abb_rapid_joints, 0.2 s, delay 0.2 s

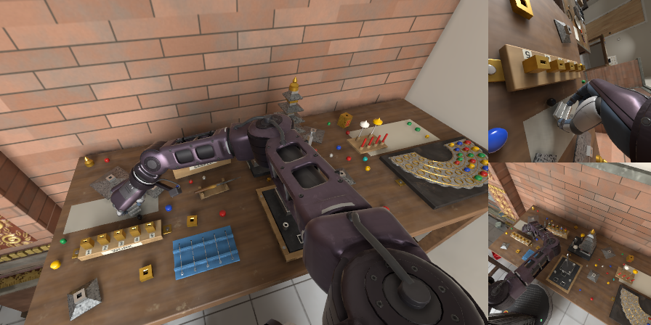R joints 79 31 -99 82 102 -34 -66, 570 -13 825, 42 5 -91, -13 99 0, 14, tips 13 21 105, 13 59 105, 5 37 59, -8 34 53, -18 33 48. Torso joints 611. Base. Head -37 45. Camera 116 -51 1335, 56 -43 -71, -61 -79 0
MoveAbsJ [79.4,30.9,-99.0,81.6,102.4,-33.7,-66.0], vmax, fine, tool0;
g_MoveTo 14.2;
Set_thumb [12.6,20.9,104.6];
Set_index [13.4,58.6,105.1];
Set_middle [5.2,36.8,58.9];
Set_ring [-8.2,33.8,53.0];
Set_little [-17.7,33.1,48.0];
Set_torso [611.3];
Set_base [0.0,0.0,0.0];
Set_head [-37.4,44.9];

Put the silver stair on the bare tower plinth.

MoveAbsJ [92.3,33.9,-104.1,93.4,94.1,-42.5,-44.0], vmax, fine, tool0;
g_MoveTo 0.3;
Set_thumb [13.6,33.8,101.7];
Set_index [13.8,46.8,102.2];
Set_middle [5.2,36.8,56.2];
Set_ring [-8.2,33.8,50.4];
Set_little [-17.4,33.1,45.3];
Set_base [-0.1,0.0,0.0];
